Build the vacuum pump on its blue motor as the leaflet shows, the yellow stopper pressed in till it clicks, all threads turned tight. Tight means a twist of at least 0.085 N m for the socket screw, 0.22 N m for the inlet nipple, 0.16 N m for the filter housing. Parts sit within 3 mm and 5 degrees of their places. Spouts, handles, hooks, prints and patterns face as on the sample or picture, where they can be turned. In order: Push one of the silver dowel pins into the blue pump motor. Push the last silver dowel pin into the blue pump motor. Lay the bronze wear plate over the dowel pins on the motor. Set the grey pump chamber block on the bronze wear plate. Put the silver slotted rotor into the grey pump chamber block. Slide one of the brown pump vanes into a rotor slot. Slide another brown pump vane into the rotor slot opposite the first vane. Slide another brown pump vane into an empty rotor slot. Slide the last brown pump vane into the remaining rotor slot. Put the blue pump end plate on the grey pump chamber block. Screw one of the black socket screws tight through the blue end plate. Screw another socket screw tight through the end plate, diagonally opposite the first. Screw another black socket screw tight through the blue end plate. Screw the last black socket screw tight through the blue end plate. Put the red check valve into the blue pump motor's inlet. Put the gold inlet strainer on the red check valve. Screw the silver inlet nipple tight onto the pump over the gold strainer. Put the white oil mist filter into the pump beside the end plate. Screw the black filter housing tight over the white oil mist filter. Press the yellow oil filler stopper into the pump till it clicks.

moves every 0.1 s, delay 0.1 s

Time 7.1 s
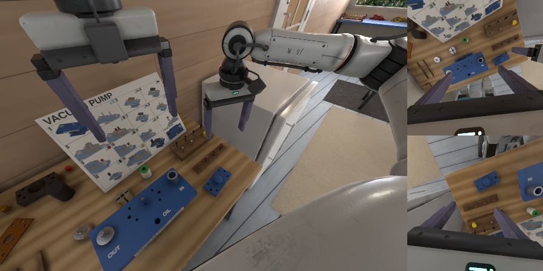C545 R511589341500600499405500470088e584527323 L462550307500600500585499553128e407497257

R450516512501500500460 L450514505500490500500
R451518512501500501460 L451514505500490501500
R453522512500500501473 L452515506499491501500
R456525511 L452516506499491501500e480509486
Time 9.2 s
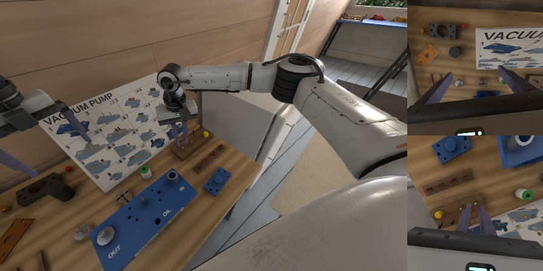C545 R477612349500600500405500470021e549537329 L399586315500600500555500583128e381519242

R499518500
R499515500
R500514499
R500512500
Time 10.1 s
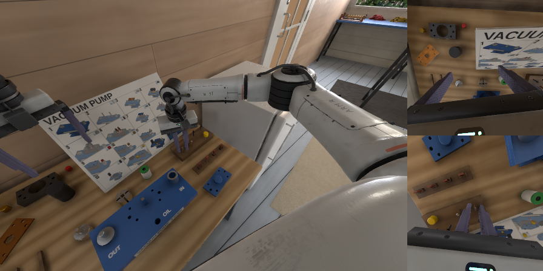C545 R476622349500600501405500470021e548542329 L399586315500600500555500583128e381519242

hold
hold
R500498500
R500490500
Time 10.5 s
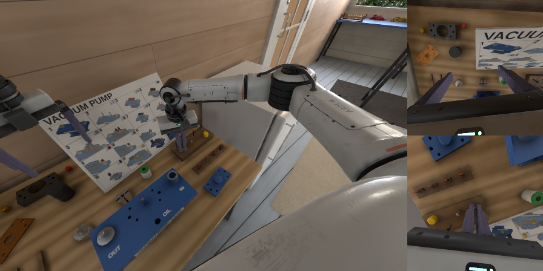C545 R477622349500600501405500470006e548542329 L399586315500600500555500583128e381519242

R500481500
R500476499
R498473498e500483500 Le500501500
R492468491499501500500
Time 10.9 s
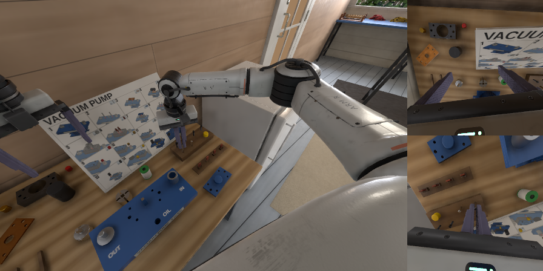C545 R476614349500600501405500470006e548536329 L399586315500600500555500583128e381519242

R485464484500502500500
R479466474500504500500
R476472466500505500500
R474480459500504500500
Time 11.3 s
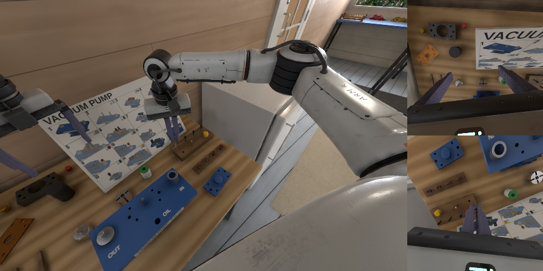C545 R469599340500600501403500474006e542529328 L399586315500600500555500583128e381519242

R474486456499505500500
R475490454499505500500
R478494452499505500500
R480497450500506500500
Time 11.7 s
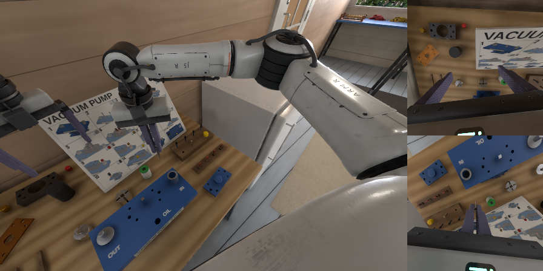C545 R458593321500600500402500481006e532526325 L399586315500600500555500583128e381519242

R482500450500506500500
R485503449500505501500
R488504450499505501500
R491505453499505500500
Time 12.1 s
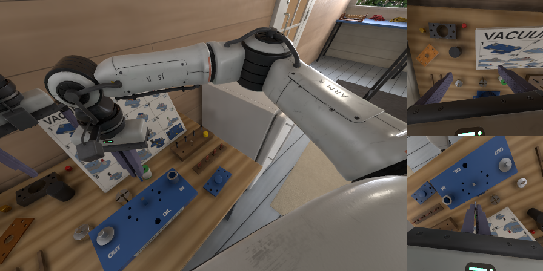C545 R452594302500600501401500488006e524525322 L399586315500600500555500583128e381519242

R494507459499504500500
R497508470499503500500e488499493
R499506481 L500500500
R500503490500501500500
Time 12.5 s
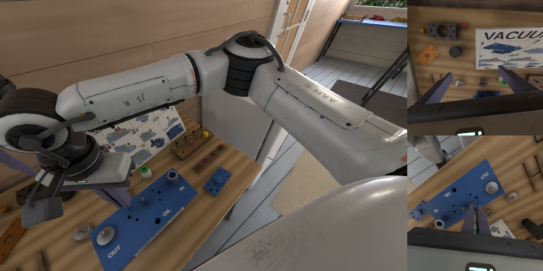C545 R449596285500600500400500495006e516525318 L399586315500600500555500583128e381519242

hold
R500500500
hold
hold
R500502500
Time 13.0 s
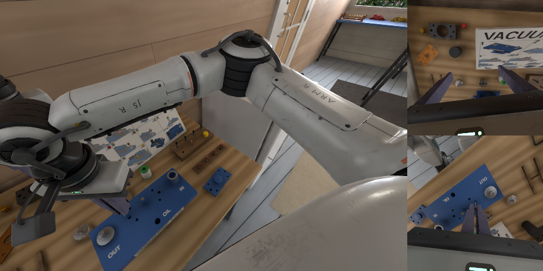C545 R449597282500600500400500496006e514525317 L399586315500600500555500583128e381519242

R500505500
R500506500
R500505500
R500505500
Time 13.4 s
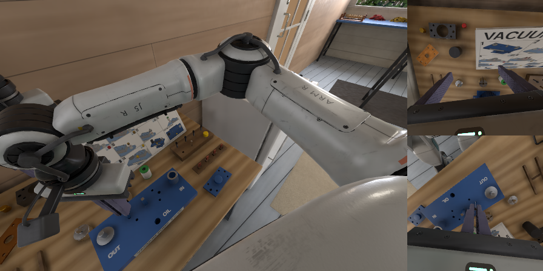C545 R449599282500600500400500496006e514526317 L399586315500600500555500583128e381519242

R500505500
hold
R500504500
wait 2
R500505500
R501507501
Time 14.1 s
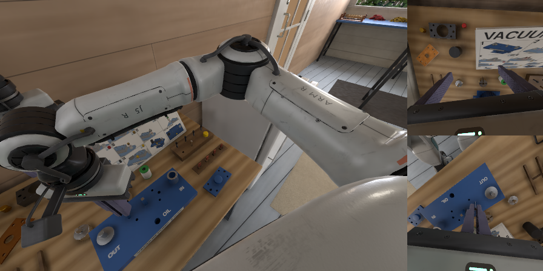C545 R448600282500600500400500496006e514526317 L399586315500600500555500583128e381519242

R501509501
R501510501500500500500
R501511501
R501513501
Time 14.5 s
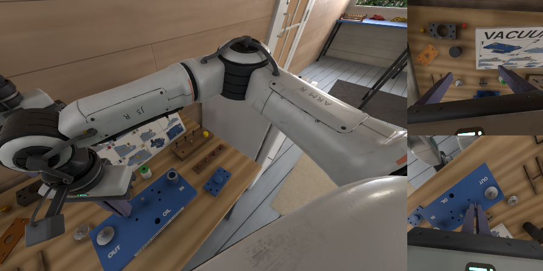C545 R448601282499600500400499496006e514527318 L398586315500600500555500583128e381519242

R502514501
R502515501
hold
hold
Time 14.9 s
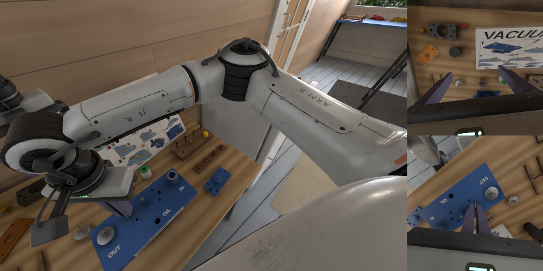C545 R448602282499600500400499496007e514528318 L398586315500600500555500583128e381519242

hold
R499500501500500500500
hold
hold
hold
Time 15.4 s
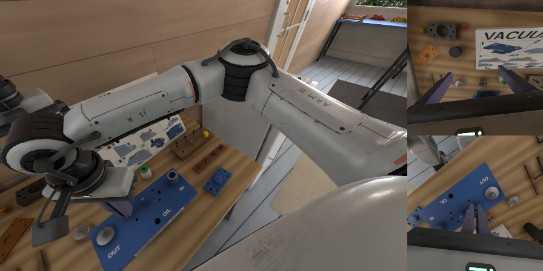C545 R448602282500600500400500496006e515528318 L399586315500600500555500583128e381519242

R500500500500500500512
hold
hold
hold
hold
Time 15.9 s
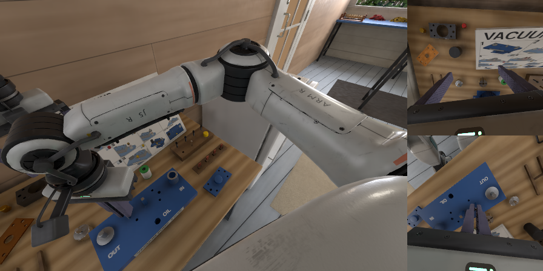C545 R448602282500600500400500496018e515528318 L399586315500600500555500583128e381519242

hold
R500499500
R501494499
R501488498
R500485497
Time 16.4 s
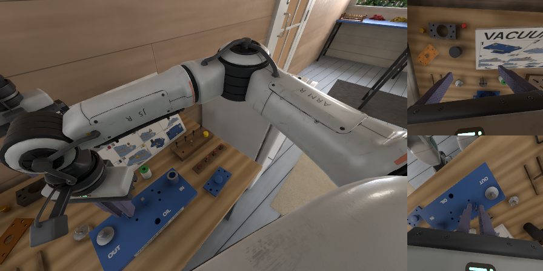C545 R449600282499600500400499496018e515526317 L399586315500600500555500583128e381519242

R500486497
hold
hold
hold
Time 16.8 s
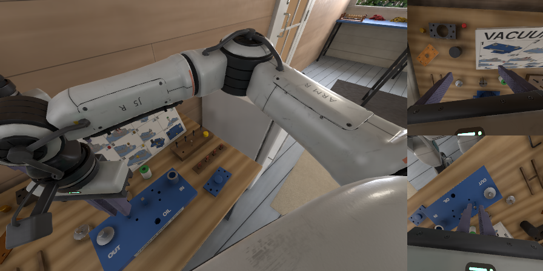C545 R449596281499600500400499496018e515524317 L399586315500600500555500583128e381519242

hold
R500500500500500500481
hold
hold
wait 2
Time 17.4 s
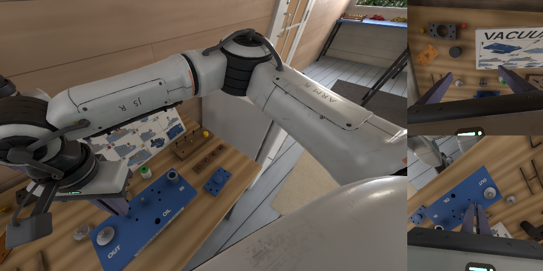C545 R449596281499600500400499496000e515524317 L399586315500600500555500583128e381519242

R500503500
R500506500
R501507500
R500507500
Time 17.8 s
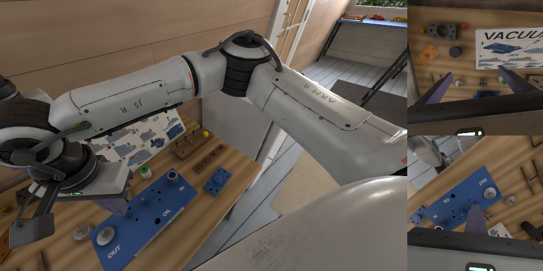C545 R449598281500600500400500496000e515525317 L399586315500600500555500583128e381519242

R501508500
R501511500500500499500
R501513500
R502515501
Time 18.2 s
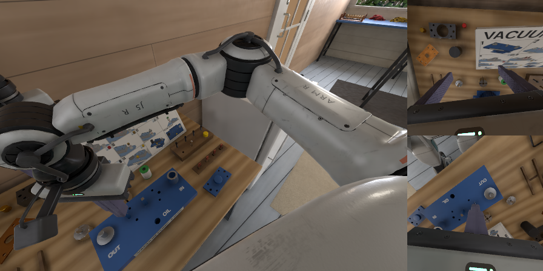C545 R448598281499600500400499496000e514526317 L398586315500600500555500583128e381519242

R502515501
hold
R502512501
R502509500
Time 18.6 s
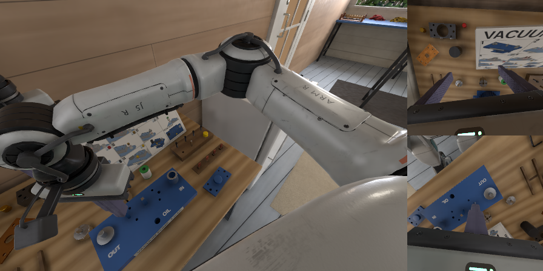C545 R448598281499600500400499496000e514526318 L398586315500600500555500583128e381519242

R502505500
R501503500
R501502500
hold
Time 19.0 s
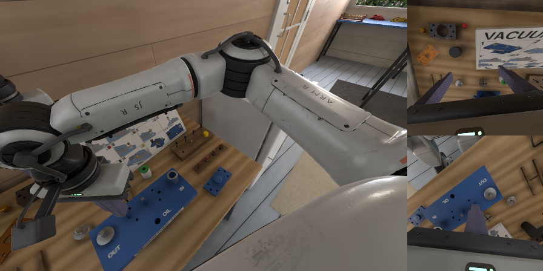C545 R448598281499600500400499496000e514525317 L399586315500600500555500583128e381519242

hold
R501491501500500500522
R502480504
R506471513
R512471524
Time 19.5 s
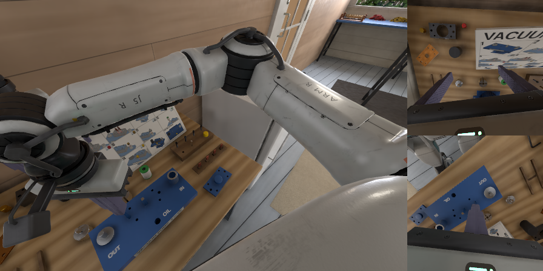C545 R449592282499600500400499496000e517522318 L399586315500600500555500583128e381519242

R518479537
R521489546
R523498549
R524504550
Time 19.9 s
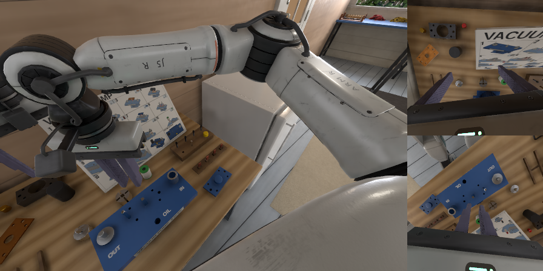C545 R456584296499600500400499496022e527520322 L399586315500600500555500583128e381519242

R524510550
R523513549
R522515548
R522517548501500499500
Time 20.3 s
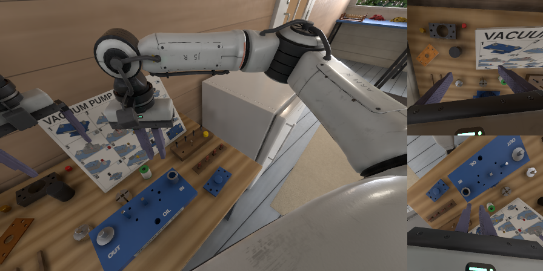C545 R468588320499600499400499496022e544525328 L399586315500600500555500583128e381519242

R522519547
R522521546
R521524546
R520526544
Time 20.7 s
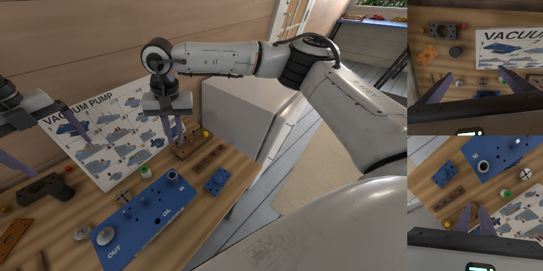C545 R477597341500600500400500495022e552531329 L399586315500600500555500583128e381519242

R518526539
R515526532
R510523522e502508500
R505518512e501505500
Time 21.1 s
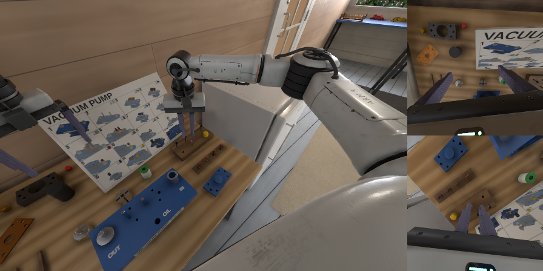C545 R484607355500600499400500495022e554535329 L399586315500600500555500583128e381519242

R502509504
hold
hold
hold
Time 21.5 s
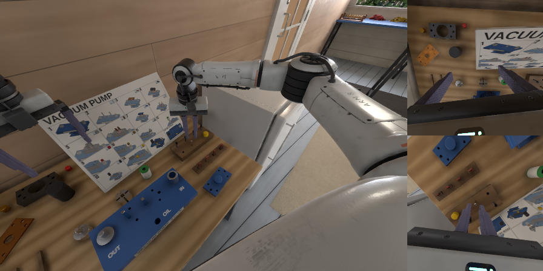C545 R486612358500600500400500495022e555537329 L399586315500600500555500583128e381519242

R499508500
R499516500
R499518500
R499515501
